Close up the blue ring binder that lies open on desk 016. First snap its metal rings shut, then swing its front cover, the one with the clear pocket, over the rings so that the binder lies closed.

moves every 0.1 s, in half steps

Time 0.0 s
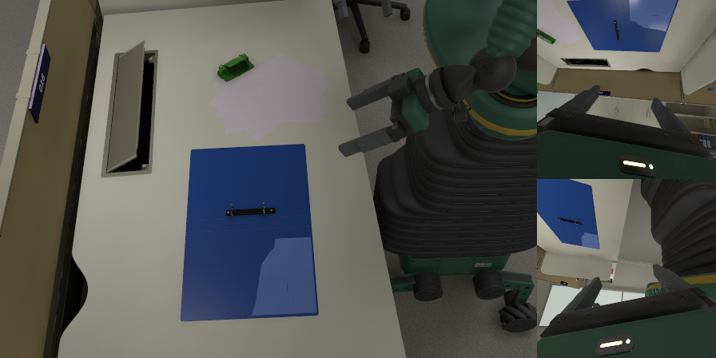C553 R548742548515559420589526536110e579636593 L527718442420559511481493402110e617625480

R503498499 L503498499
B500500506
B501501520
B503503537
L501498498 B504504551
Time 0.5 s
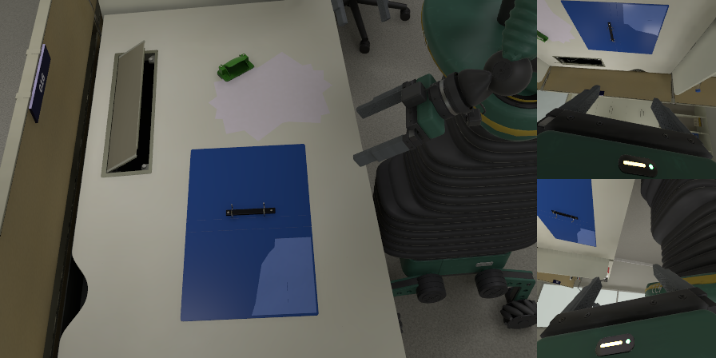C553 R546742541521558422586527543110e575636590 L534718434420559505489493401110e620625479

B504504558
B503504558
B503504551
B502503537
B501501519
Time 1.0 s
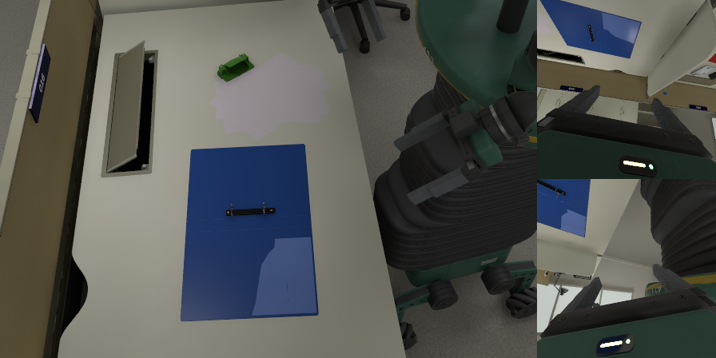C553 R544742523535559427577526558110e562636576 L551718415420559491507494400110e628625476

hold
hold
hold
hold
hold
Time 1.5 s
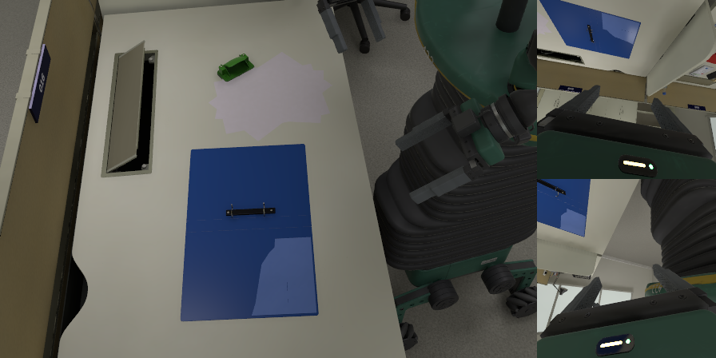C553 R543742524535559427577526558110e562636575 L551718416420559490507493400110e628625476

hold
R495508488503498503500 L500508500494506492500
R485520476505496509496 L497522503487512485497
R473534462509494513500 L493536504481518474500
R467544452511492517495 L491546505474522467497
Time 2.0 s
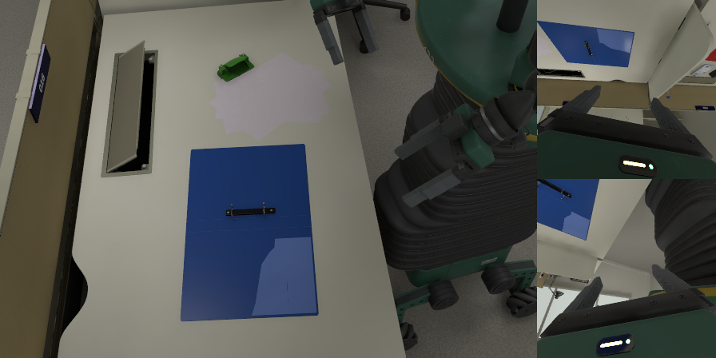C553 R539747518534564431573529562103e559637573 L549724416428569491495483402104e627625474

R462552446514490520500 L491554502469528463500
R459554443515490521496 L491558502466532463497
R458556444515490524500 L491558502465534465500
R456558445515490524497 L490558503464534467497
R456558445516490525500 L488560505464536470500
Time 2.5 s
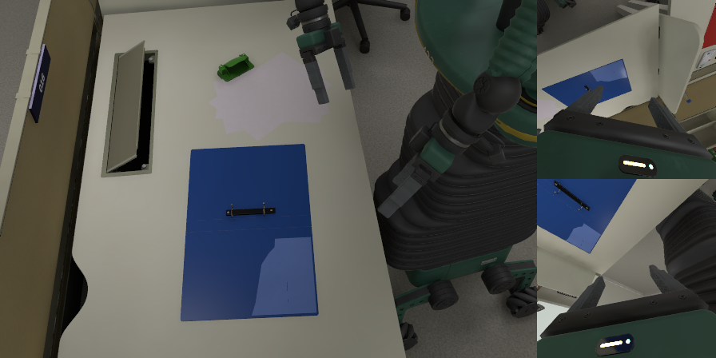C553 R528763503527578444560532573096e550644563 L546740417449585485459461418098e620626467

R455558447516488525496 L487562503463538471497
R455558447518488527500 L487564503464538473500
R454560450518488527495 L484566503465540477496
R453562451517488530500 L484570503465544480500
R451562452519486531496 L484572503467546483495
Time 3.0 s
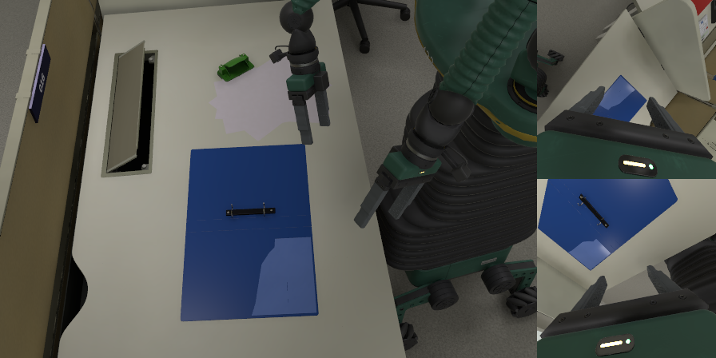C553 R515779489513590459543532584083e544654547 L541758417460588473424452456086e607630454

R451562455522486532500 L481578506470548486500
R451564458522486532494 L477586507471550491494
R449564459521484534500 L472594508475554498500e434582404
R452560465521484534500 L471594509481552506500e445594402
R470538481514490522500e515538450 L482560510490532506500e470568434
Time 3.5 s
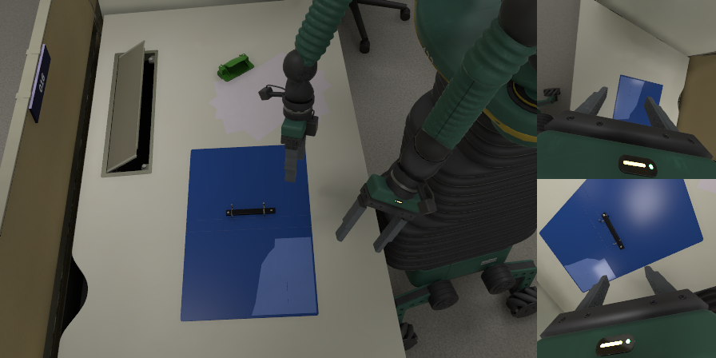C553 R503796478492597477523524594077e548667524 L534782419451583474413450504080e590648432

R489512496e493516495 L497520505e491528474
Re483502520 L504496505498502501500
Re481500524
Re480502522
R494504500504500505495e485510510 L497508503500504503493
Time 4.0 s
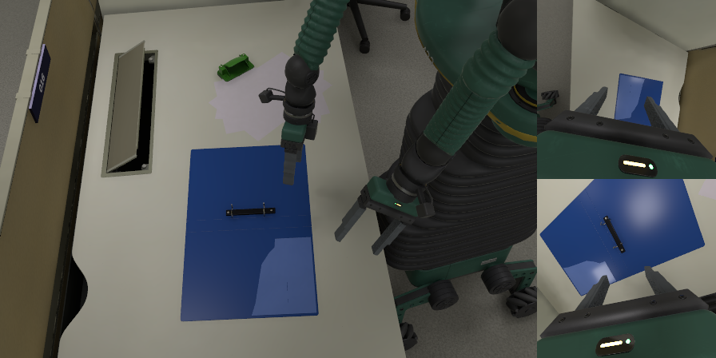C553 R502797478490597478522524595077e544669527 L534783419449582475414449507080e589651429

R480528488511492517500e505532469 L483552504499524511500
R468544480516488525500e522550442 L474580509497538518500
R477530483513490518500e513540460 L484560506499528514500
R492508494e496516495
Re485504516
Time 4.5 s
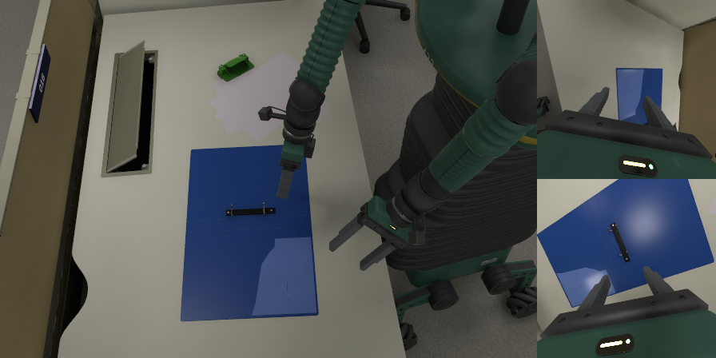C553 R497804474480597486514517598072e545676520 L530796419438577485422442523073e589668415

R501496510e481504521
R501498507498500501500e478508524
R496504501501498504495e483514514 L495506504500504503493
R481524493510492515500e505534475 L484542506501520517500
R471538488518488524500e521552448 L478566508502534527500
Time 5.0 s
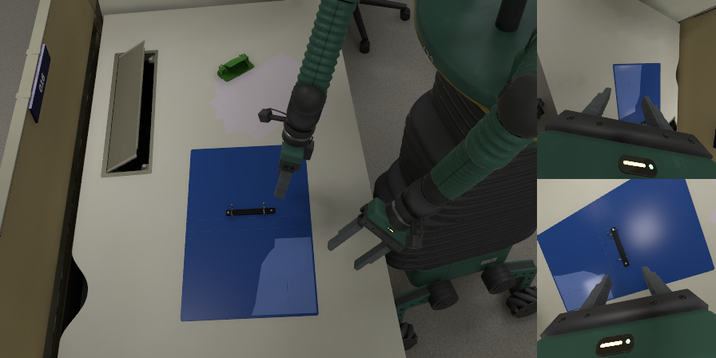C553 R494807475474596489509514599067e542679523 L527801422432573491429437530066e591674411

R481528487514490520500e510544468 L488550505503526521500
R493508495e494520500 L498516501
Re483508517 L500496506
R495502510501498504495e485514513 L496500511498504504495
R484518503507494515500e502532487 L489522512497518515500
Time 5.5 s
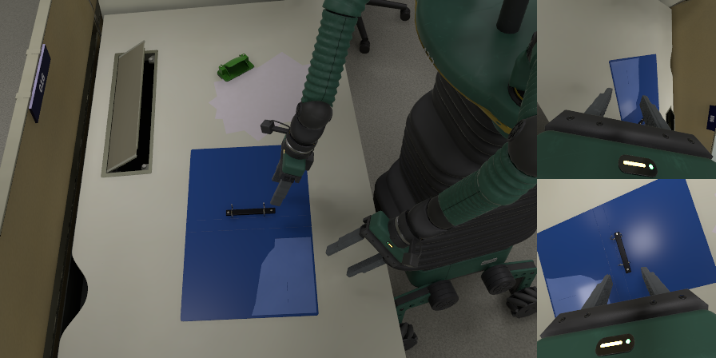C553 R492811474466594493504509600062e541685521 L525806423425566499438431537061e596687404

R479528497511490519500e515544469 L487536509498526523500
R488520495509492513500e510532481 L494526502500518516500
Re493518504 L500508500
R498500501503498503500e486516512 L500500503500504503497
R492506506504498507500e497522497 L497506508498510507500
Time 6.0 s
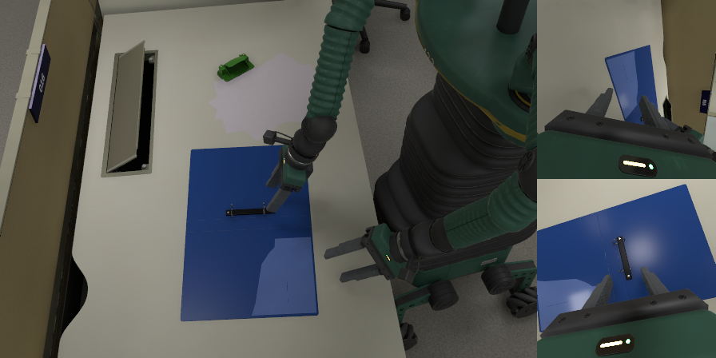C553 R489815473458591497499502600062e542692519 L524812423419558508451425544058e602699400

R491510505506496510500 L495512507497514508500
hold
L501500502500502503500
R501496502
hold
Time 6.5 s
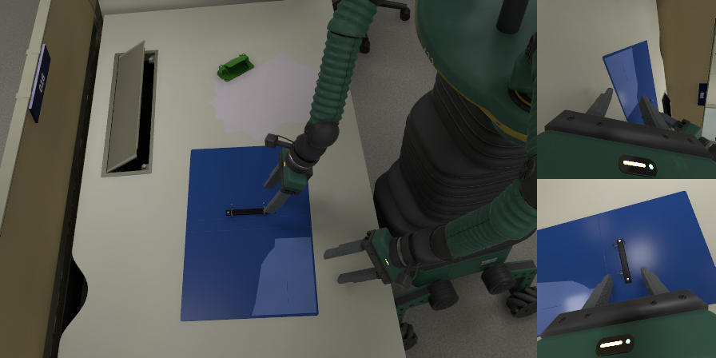C553 R488817473455589499497500600062e543695517 L523814423417555512456424548058e603703399

hold
hold
hold
R504494505 L501494504
L501492504
hold
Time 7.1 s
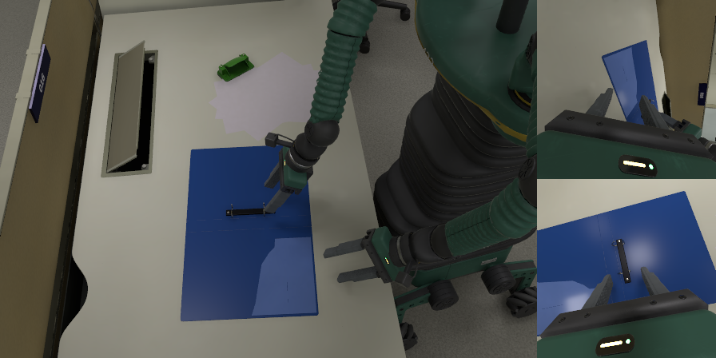C553 R488816473455589499497500600062e543694517 L523813424417555512456424547058e603703399

hold
R501498502500500500497
R496504498501498502500
R492512497
R486524499503498500500
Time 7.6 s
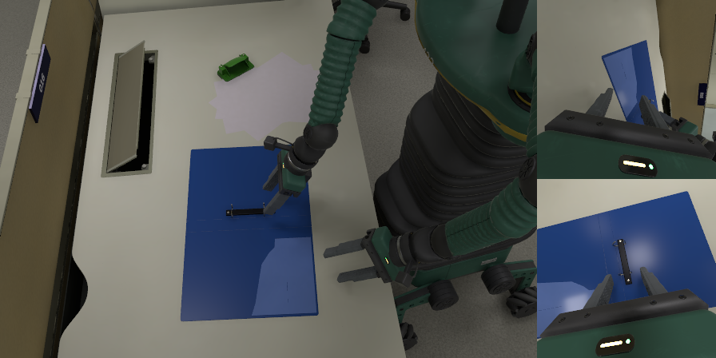C553 R486818472454589499497499600059e543696516 L523813424417555512456424548058e603702399

R483532501503500500497
R484528503
R491518502
R496508501 L503496503
hold
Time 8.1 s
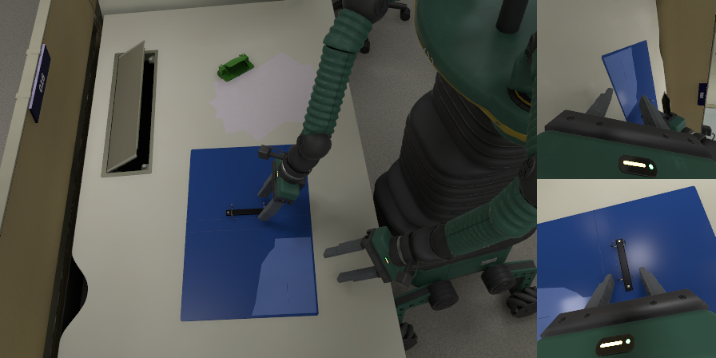C553 R483825472454589501497498600056e542705517 L523813424418555512456424548058e603702399

hold
R503496503500500500460
hold
hold
hold
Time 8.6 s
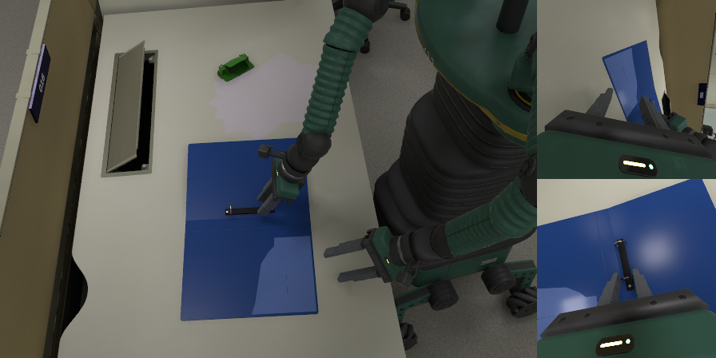C553 R483824472454589500497498600028e542705517 L523813424417555512456424548058e603702399

hold
R500510503494500500500
R498508501489500499500
R500506503490500498500
hold
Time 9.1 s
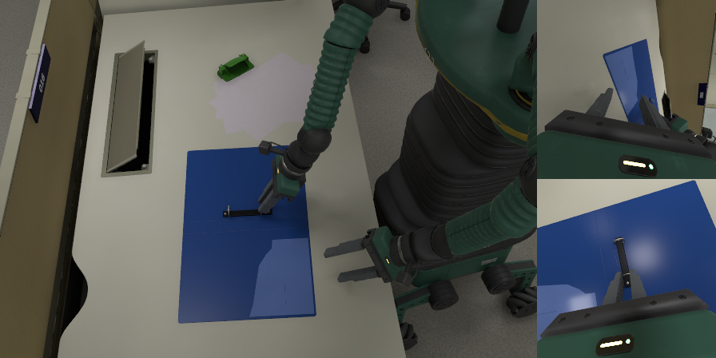C553 R483824472454589495497504600016e542702517 L523813424417555512456424548058e603703399

R500496503503500500500
hold
hold
hold
hold
R500498503498500501524
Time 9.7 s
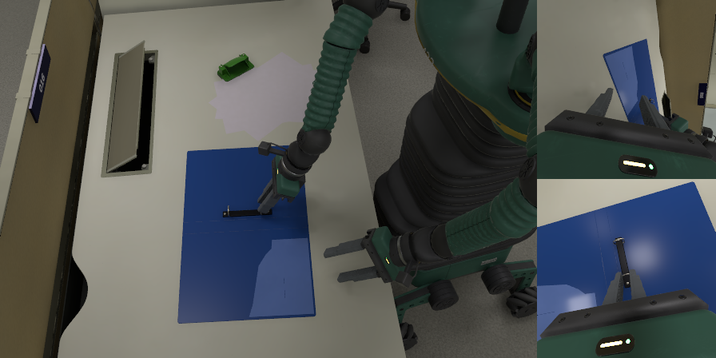C553 R483823472454589497496502600016e542703517 L523813424417555512456424548058e603702399

hold
R501498502500500500500
hold
R500498503
R494506502496500498500
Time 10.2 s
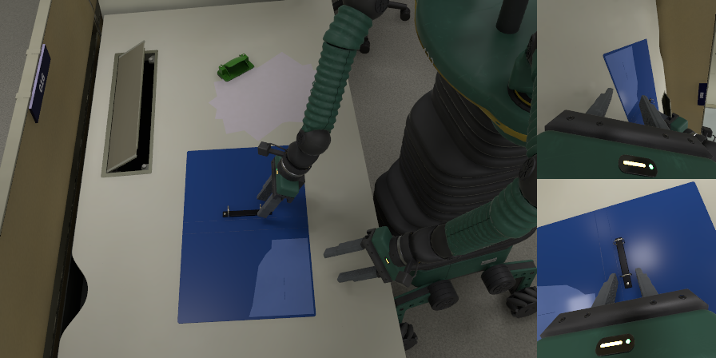C553 R483824472454589496496503600040e542703517 L523813424417555512456424548058e603702399

R491512502494500500500
R491512502494498500500
R494506500494498500500
hold
hold
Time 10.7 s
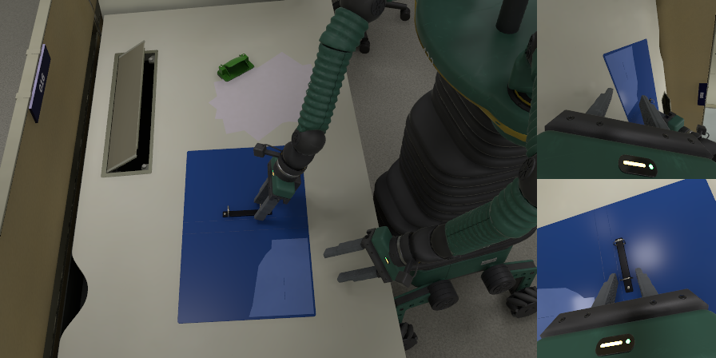C553 R481827472455589492496507600040e541706518 L523813424418555512456424548058e603702399

hold
R501496504500500500460
hold
hold
R501498502
R501494502
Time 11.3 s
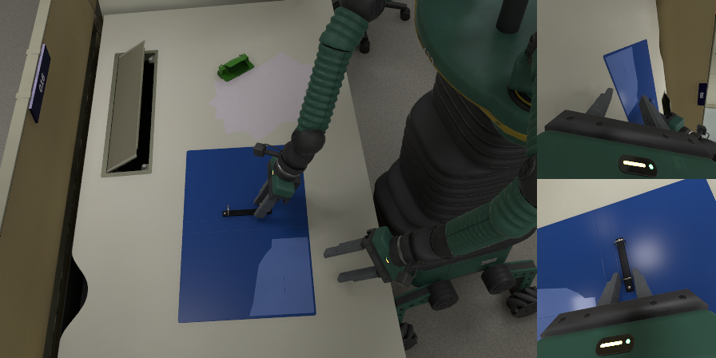C553 R481826472455589492496506600028e541706518 L523813424417555512456424548058e603702399

R501488502
R501478502497500500500
R501470502496500501500
R501466502494500502500
R503470503496500501500
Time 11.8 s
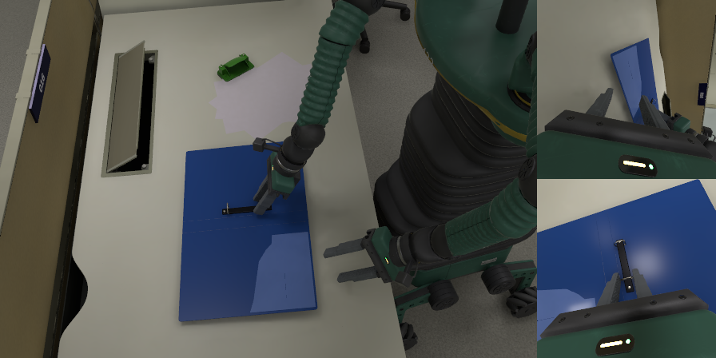C553 R481822472455589490496509600028e541700518 L523813424417555512456424548058e603702399

R503478503497500500500
R500486503
hold
hold
hold
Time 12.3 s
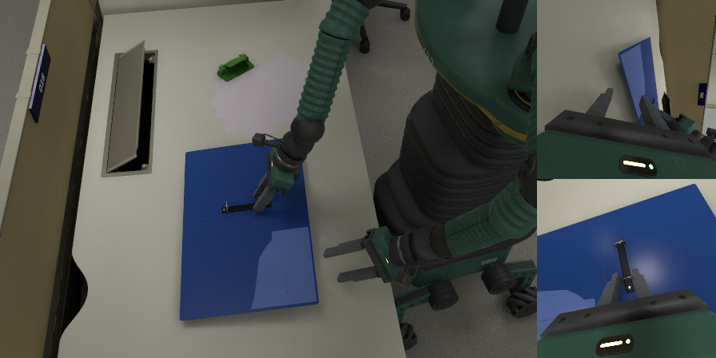C553 R480820472455589490496509599028e541698519 L523813424418555512456424548058e603702399

L487506503500500500494
L469516503
L454520505497500500500
L447520506
R501496502497500500500 L444516508
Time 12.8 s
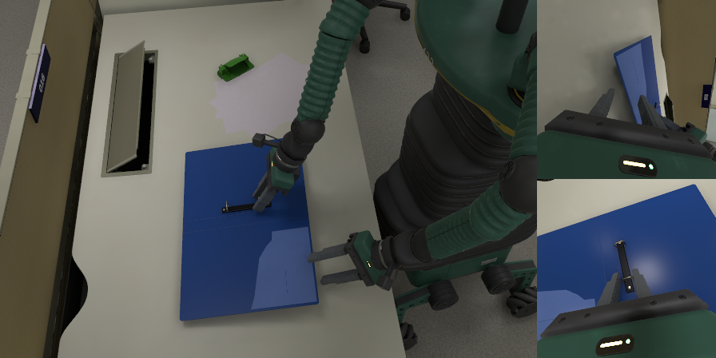C553 R480819472455589490496509599028e541698519 L514818424418555512456424548052e597708401

L447510509
L454504508
R503496503 L464498507497502500496
R504504502 L482488507493506501500
R504510502500500500500 L498478513487512500488
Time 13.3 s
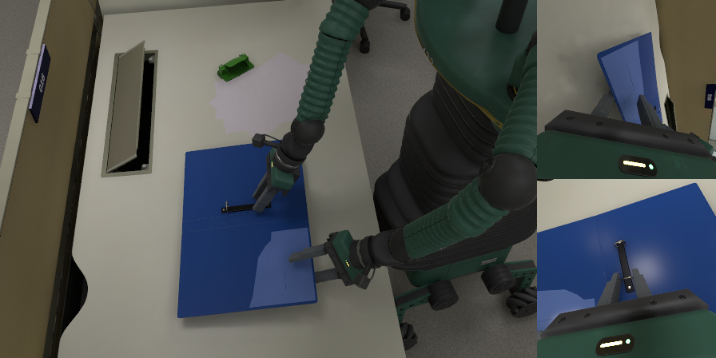C553 R480820472455589490496510599028e541698519 L503819426418556512457425551048e591710405

R506518500503500500500 L507464518482518500500
R506524500 L509456523479522500492
R504522502500500500500 L508448528474526501500
R503516503503500500522 L506444532473526502494
R503508503 L507442539470526502500
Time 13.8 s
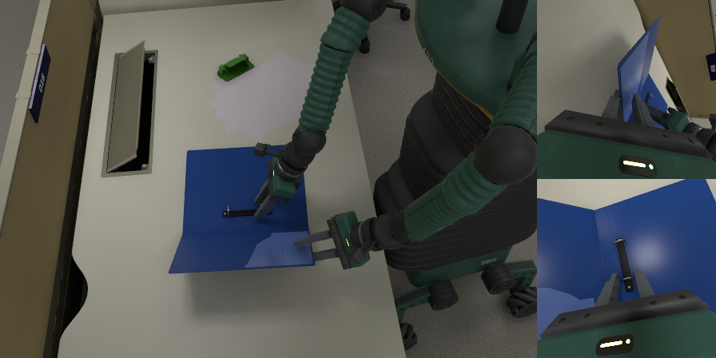C553 R481826471454589493496506600040e541705518 L505807432421558517471440574026e586696407

L505442546469524503500
L500446552467520504500
R501494504 L498450557466516503500
R506484508 L498456562466514503500
R515470511500500500505 L496464564463512503497
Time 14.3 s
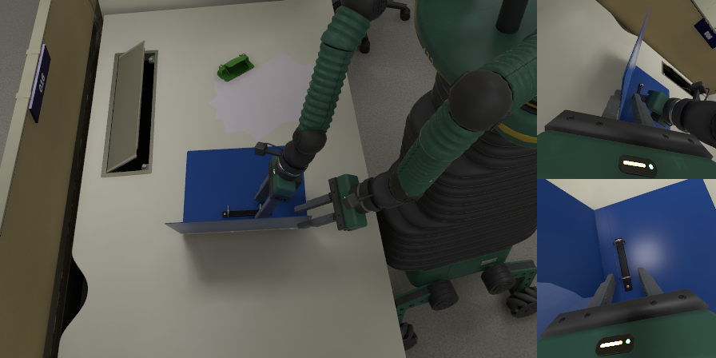C553 R482825472455589493496506600050e542704518 L505795446422561512486465593026e575679420

R524452522e503440500 L498472565463510503500
R530440538498500501505e507420502 L498478565463510503500
R532436559e515408503 L499484567462510501500
R531438573500500500503e519410507 L499490564462512501500
R527442584 L499496561463512500500
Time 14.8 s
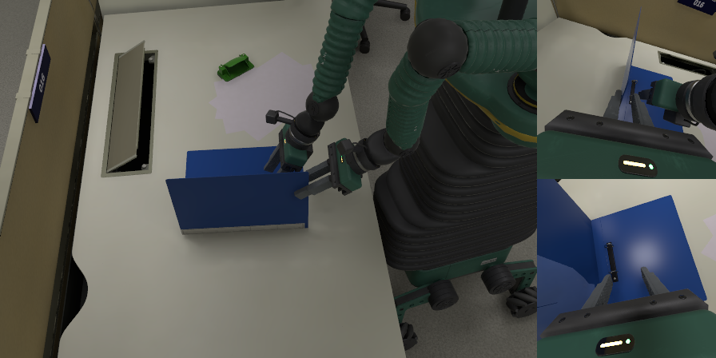C553 R489810485454588492495507600062e545683518 L504791462421561499497498600023e562673443

R527448590 L499504561465512499500
R522454594 L499510561463514497500
R519460597502500499505e471446580 L498512559463514497500
R518464598e465454598 L497514558463514497500
R518464598500502500503e469462605 L497518555465514496503
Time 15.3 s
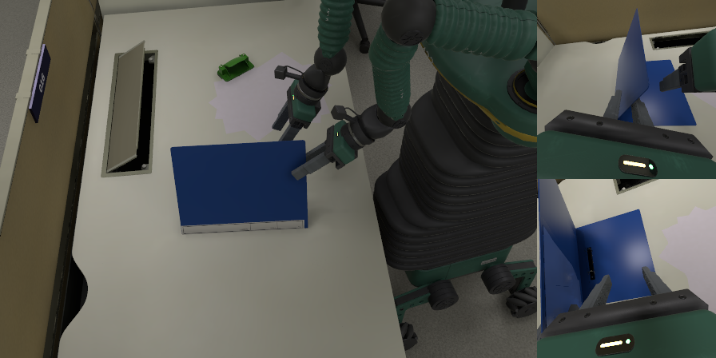C553 R494799509454589492495507600070e540667536 L504795477422561489510531595023e554676467

R515466598e473470613 L497518552465514496500
R515468598e478474616 L499518551465514496500
R512472597502500499500e488478615 L497522552465516496500
R511474599502500499505e498482615 L496526551466518494504
R509478600e505486614 L497530549468520493500e497540542
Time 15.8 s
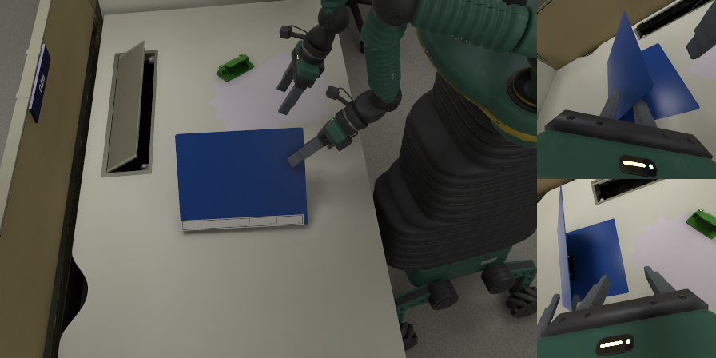C553 R497792534455589492496506600075e536660566 L502801491422560482526557578030e553683487

R506478597500500500503e514488609 L498534547469520495503e491550518
R507484591e520492601 L498540541468520496500e490560506
R505486583e524494587 L498540538468522496503e491564502
R503490568e523498573 L499540535471522496500e493564501
R503494553500500500500e518504558 L499542530471522496503e496564498
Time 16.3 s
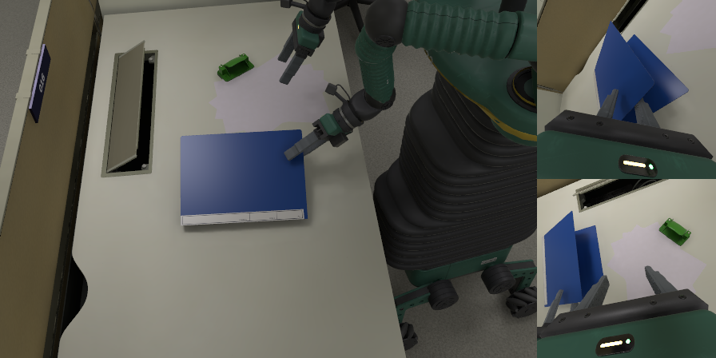C553 R498789556455589492496507600078e542657591 L501812502421557479541575552039e551698490

R503498529 L499542524471520496500e499562498
R502498509500500500503 L500536518473518496500e501554502
L500530513480514498500e504542507
L504520507486512499500e503530503
L514510507492508499500e502520499
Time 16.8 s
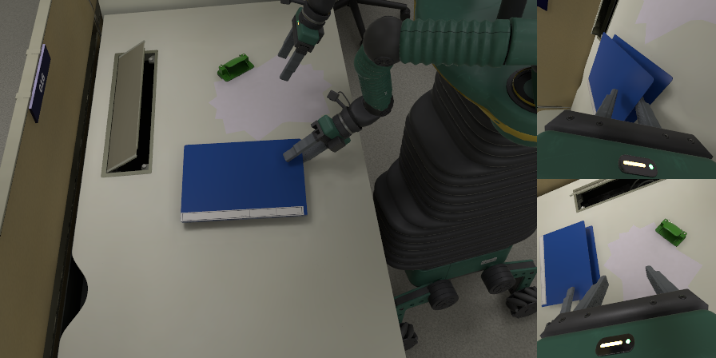C553 R498789559455589492496507600081e543658595 L501821506419555479548582530039e551711491

L524500506e499512490
L528498505
L528496505
L529496507e501508502
L531498508e500512494
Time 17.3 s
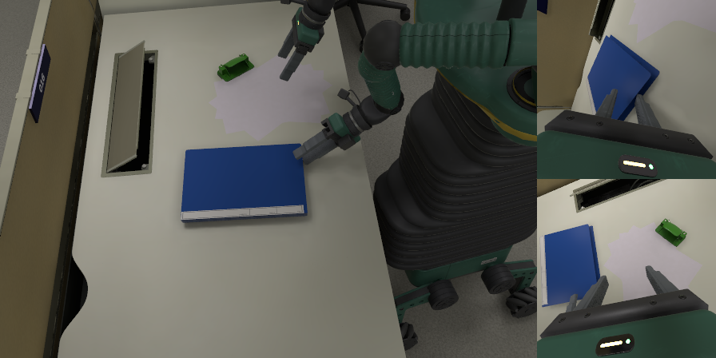C553 R498789559455589492496507600081e543658595 L508821508419555479548582529039e551713491

L528498505
L525498505
L517496504
hold
hold
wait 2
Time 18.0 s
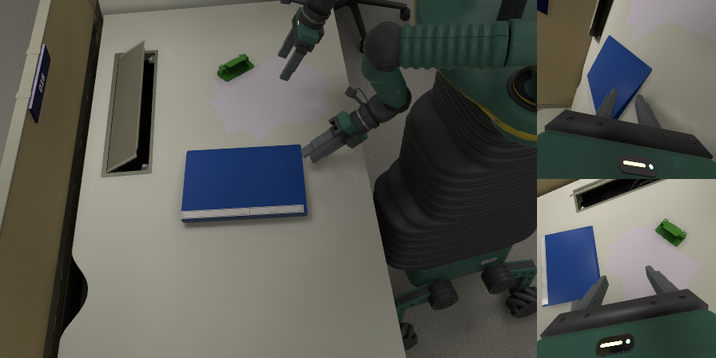C553 R498789559455589492496507600081e543658595 L512821509419555479548582529039e551714491

L503498497
R502496496 L503498495
hold
R502496496
hold
hold
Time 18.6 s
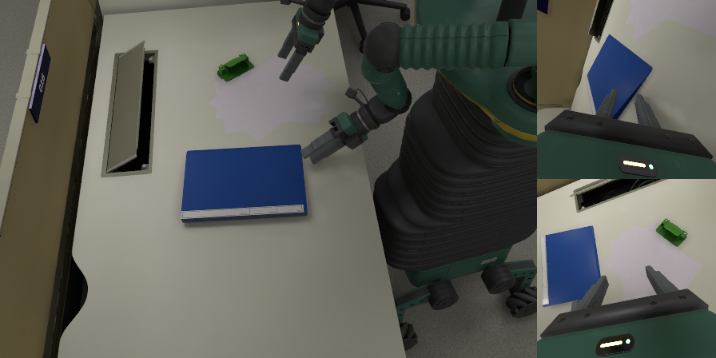C553 R498789558455589492496507600081e543658595 L512821509419555479548582529039e551714491

hold
L508490501502498493507
L515482503504498483518
L520468504506500476500
L521454503506500474512
